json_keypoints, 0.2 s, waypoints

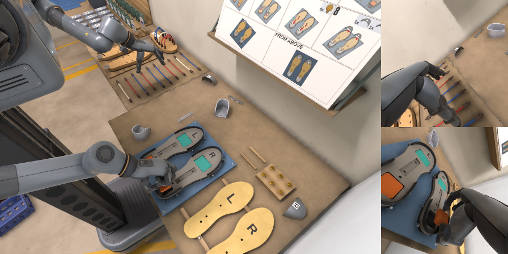R 219 -310 915, 3 -41 -91, 99 -10 7, 18, tips 17 23 108, 26 68 109, 6 45 64, -13 42 57. L 409 191 983, -1 0 -100, -100 0 1, 96, tips 17 13 122, 29 -106 123, 6 -107 125, -18 -107 121. Base. Camera 199 -577 1529, 27 54 -79, 86 -51 -6
{"right": {"points": [215.8, -260.3, 1024.3, 200.1, -307.7, 913.5, 237.5, -311.6, 916.3], "thumb": [17.2, 22.7, 107.8], "index": [25.9, 68.4, 109.2], "middle": [5.6, 45.4, 63.6], "ring": [-13.5, 41.8, 56.9]}, "left": {"points": [409.6, 191.6, 1103.4, 350.8, 191.3, 983.8, 466.7, 191.4, 983.0], "thumb": [16.9, 12.6, 122.0], "index": [29.1, -106.0, 123.5], "middle": [5.6, -106.9, 124.6], "ring": [-18.0, -107.0, 121.0]}, "base": [0.0, 0.0, 0.000]}

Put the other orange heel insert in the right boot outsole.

{"right": {"points": [218.7, -263.3, 1024.4, 208.4, -308.4, 913.1, 230.5, -310.9, 914.3], "thumb": [17.4, 27.2, 106.4], "index": [25.0, 62.4, 107.0], "middle": [5.6, 45.4, 63.5], "ring": [-13.2, 41.0, 57.6]}, "left": {"points": [409.5, 191.5, 1103.6, 350.7, 191.2, 984.0, 466.7, 191.2, 983.2]}}
